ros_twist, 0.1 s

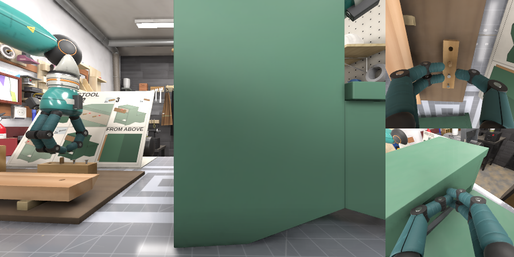R 554 22 1244, 22 85 -47, 97 -25 0, 0, tips 0 -2 142, 12 2 146, -12 1 146. L 399 465 1023, 0 -1 -100, 93 36 -1, 17, tips 0 18 129, 12 -17 131, -12 -16 131. Base. Head 25 0. Camera 189 37 1080, 91 42 0, 42 -91 0

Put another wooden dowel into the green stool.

right_twist: {linear: {x: 0.000, y: 0.000, z: 0.000}, angular: {x: 0.00, y: 0.00, z: 0.00}}
right_gripper: {position: 0.000}
right_thumb: {thumb_x: 0.000, thumb_y: 0.000, thumb_z: 0.000}
right_index: {index_x: 0.000, index_y: 0.000, index_z: 0.000}
right_middle: {middle_x: 0.000, middle_y: 0.000, middle_z: 0.000}
left_twist: {linear: {x: 0.000, y: -0.001, z: -0.049}, angular: {x: 0.00, y: 0.00, z: 0.00}}
left_gripper: {position: 0.018}
left_thumb: {thumb_x: 0.000, thumb_y: 0.000, thumb_z: 0.000}
left_index: {index_x: 0.000, index_y: 0.000, index_z: 0.000}
left_middle: {middle_x: 0.000, middle_y: 0.000, middle_z: 0.000}
cmd_vel: {linear: {x: 0.000, y: 0.000}, angular: {z: 0.00}}
head: {pan: 0.00, tilt: 0.00}
